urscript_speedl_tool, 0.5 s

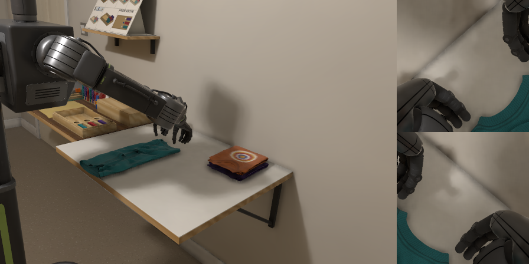R -53 551 1335, -19 98 0, 59 11 80, 31, tips 13 18 104, 18 61 105, 4 61 105, -11 62 102, -23 63 92. L -138 557 1426, -1 98 -19, -81 -12 -57, 31, tips 13 -17 105, 17 -61 106, 3 -61 105, -11 -61 102, -23 -63 92. Base. Camera 1385, 2 35 94, 100 -7 0

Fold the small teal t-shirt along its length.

speedl(in_tool([-0.008, 0.007, 0.048, 0.00, 0.00, 0.01]), a=5) # right
rq_move(157) # right
set_thumb([0.000, 0.000, 0.000]) # right
set_index([0.000, 0.000, 0.000]) # right
set_middle([0.000, 0.000, 0.000]) # right
set_ring([0.000, 0.000, 0.000]) # right
set_little([0.000, 0.000, 0.000]) # right
speedl(in_tool([-0.005, -0.008, 0.037, 0.01, 0.01, -0.01]), a=5) # left
rq_move(156) # left
set_thumb([0.000, 0.000, 0.000]) # left
set_index([0.000, 0.000, 0.000]) # left
set_middle([0.000, 0.000, 0.000]) # left
set_ring([0.000, 0.000, 0.000]) # left
set_little([0.000, 0.000, 0.000]) # left
set_base([0.000, 0.000, 0.000])
